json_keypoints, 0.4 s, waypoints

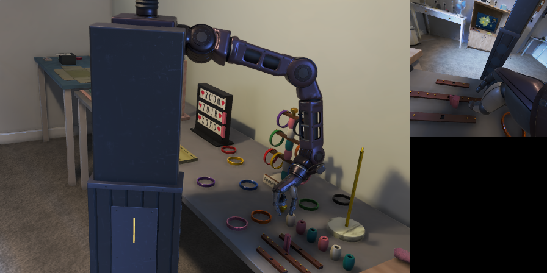R -90 -449 90, -42 -6 -91, -16 99 1, 12, tips 13 22 104, 12 57 105, 6 37 62, -8 34 56, -18 33 50. Base. Camera -1212 -152 738, 94 -3 -35, -1 -100 6
{"arm": {"points": [-40.0, -442.0, 199.2, -87.2, -465.4, 90.2, -92.5, -433.3, 90.4], "thumb": [12.7, 21.8, 104.4], "index": [12.5, 57.0, 105.2], "middle": [5.7, 36.8, 62.2], "ring": [-8.5, 33.8, 55.6], "little": [-17.7, 33.2, 49.5]}, "base": [0.0, 0.0, 0.000]}

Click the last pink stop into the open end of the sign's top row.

{"arm": {"points": [-49.0, -437.5, 172.5, -95.8, -462.3, 63.6, -101.6, -430.6, 63.6], "thumb": [12.8, 22.0, 104.4], "index": [12.4, 56.8, 105.2], "middle": [5.6, 36.9, 62.4], "ring": [-8.5, 33.9, 55.6], "little": [-17.5, 33.2, 49.7]}, "base": [0.2, 0.0, 0.000]}
